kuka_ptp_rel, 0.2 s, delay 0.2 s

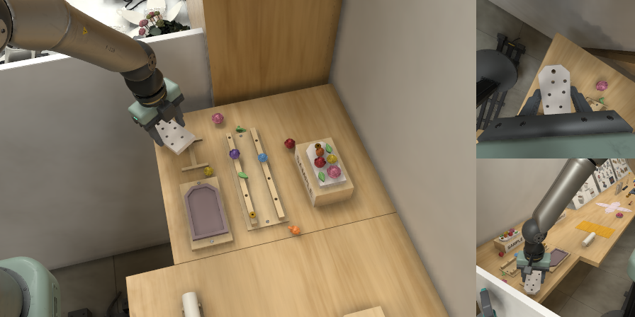R joints 49 35 5 109 -17 33 -64, 383 -376 865, -2 -13 -99, 55 -83 10, 58. Torso joints 511. Camera -297 -404 1684, 56 -11 -82, -23 -97 -4

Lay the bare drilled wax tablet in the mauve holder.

PTP_REL {A1 5.88, A2 -1.84, A3 -0.29, A4 3.25, A5 3.58, A6 -1.01, A7 -1.27}
GRIP(45.2)
